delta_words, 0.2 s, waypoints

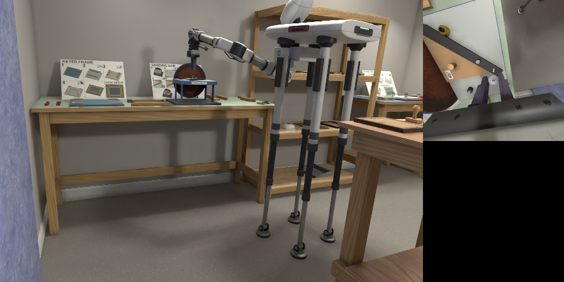R -121 46 2150, 1 100 1, 39 0 -92, 22. Base. Camera 1111, 1 25 97, 100 -5 0

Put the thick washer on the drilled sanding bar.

R left 6 down 20 near 3 tipaway 0 close 22
